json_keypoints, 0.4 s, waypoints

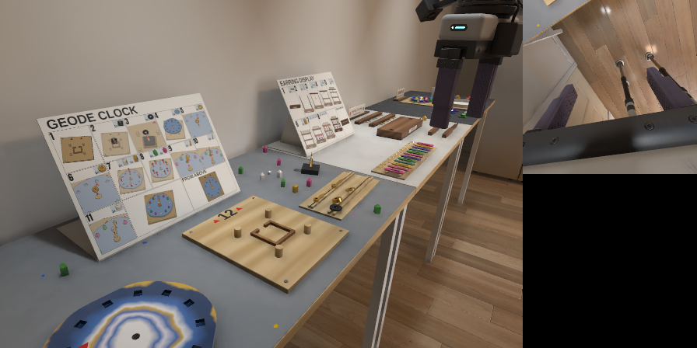R 535 177 328, 0 0 -100, -3 -100 0, 94. Base. Camera 350 679 426, 71 -59 -38, -63 -77 1
{"arm": {"points": [535.2, 176.6, 448.2, 536.9, 233.9, 328.3, 533.5, 119.5, 328.2]}, "base": [0.0, 0.0, 0.000]}

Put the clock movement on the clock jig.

{"arm": {"points": [645.8, 90.4, 404.8, 662.3, 135.5, 284.8, 630.9, 44.7, 284.8]}}
